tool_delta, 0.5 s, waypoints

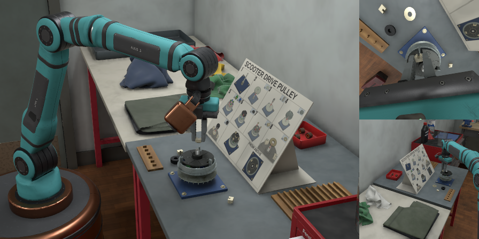R 50 653 1297, 0 100 1, 98 0 -19, 17. Base. Camera 786, 0 42 91, 100 1 0

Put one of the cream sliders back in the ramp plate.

R497503512500499499483 B500500500
